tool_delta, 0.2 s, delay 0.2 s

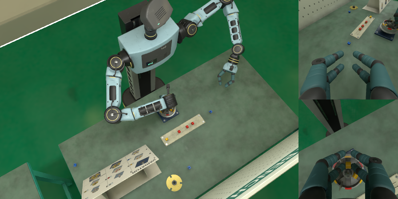R 87 1358 582, -1 90 43, 100 -1 4, 10, tips 19 -13 132, 19 13 131, -19 14 131, -19 -14 131. L 438 1324 670, -31 64 -70, -91 1 41, 20, tips 18 18 131, 19 -18 131, -19 -18 131, -19 18 131. Base. Camera 1463, -2 92 39, 100 2 0

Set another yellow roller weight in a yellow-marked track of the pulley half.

R497499506501500500500i500500500m500496498r500503498 L500500500500500500501t500500500i500500500m500500500r500500500 B500500500
